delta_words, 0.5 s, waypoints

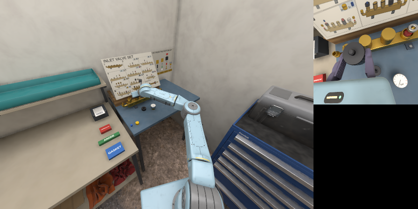R -157 487 773, -43 56 71, 86 0 52, 45. Head -13 38. Camera 1464, 0 62 78, 100 0 0

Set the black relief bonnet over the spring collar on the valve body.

R right 105 up 16 away 138 ccw 4 close 9 E500499
